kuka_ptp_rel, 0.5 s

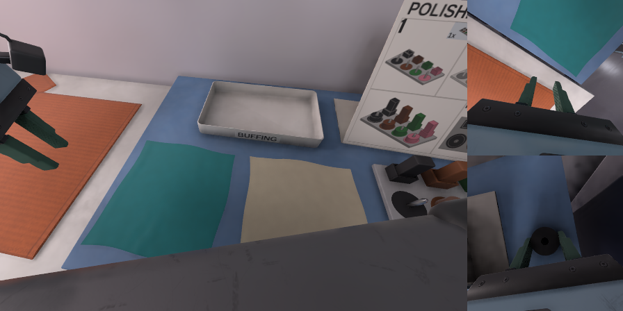R joints 104 98 -76 55 105 -67 -28, 339 -842 19, 36 -12 -92, -30 -95 1, 51. L joints 133 60 -75 124 108 -107 -20, 402 266 139, 0 0 -100, -100 -5 0, 34. Torso joints 327. Base. Camera 209 -9 364, 54 -7 -84, -14 -99 0

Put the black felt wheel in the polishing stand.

R: PTP_REL {A1 1.91, A2 7.33, A3 5.54, A4 9.59, A5 -3.59, A6 -6.22, A7 3.76}
R: GRIP(41.3)
L: PTP_REL {A1 0.09, A2 0.17, A3 0.09, A4 0.13, A5 0.12, A6 -0.03, A7 0.00}
